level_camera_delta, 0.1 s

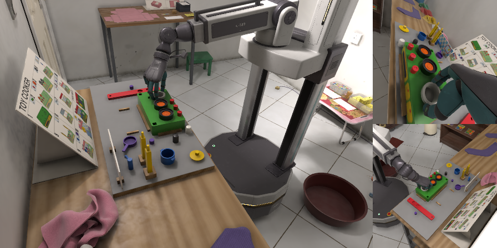R -95 554 918, -1 100 0, -39 0 -92, 52, tips 15 12 122, 24 79 123, 6 79 123, -7 28 64, -17 31 57. Base. Camera 1473, 2 61 79, 100 -4 0

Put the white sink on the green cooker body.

R500501500500500500501t501499500i500501500m500500500r500500500l501500501
